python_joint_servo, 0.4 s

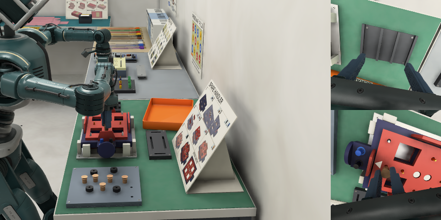R joints 84 28 -87 115 85 -92 56, 368 -60 100, 0 0 -100, -51 86 0, 19. L joints 83 87 -79 121 92 -94 33, 348 386 139, 1 0 -100, 2 100 0, 86. Torso joints 424. Base. Camera 427 -1732 763, 9 94 -34, 100 -9 2
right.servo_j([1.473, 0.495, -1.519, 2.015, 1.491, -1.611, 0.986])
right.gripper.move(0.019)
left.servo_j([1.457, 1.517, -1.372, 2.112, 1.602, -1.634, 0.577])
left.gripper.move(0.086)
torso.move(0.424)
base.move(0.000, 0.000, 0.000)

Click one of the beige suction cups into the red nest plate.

right.servo_j([1.451, 0.496, -1.538, 2.014, 1.456, -1.592, 0.985])
right.gripper.move(0.000)
